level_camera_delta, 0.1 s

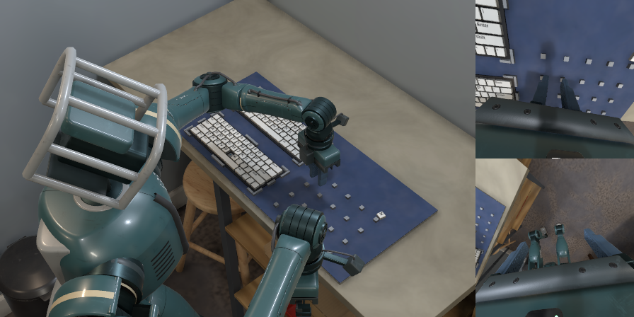R 36 1106 699, 0 100 0, -5 0 -100, 110. L 101 1335 1193, -1 100 -1, 52 0 -86, 24. Base. Camera 1395, -5 72 69, 100 7 0

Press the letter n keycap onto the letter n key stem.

R500500500 L555505464501504499500 B500500500
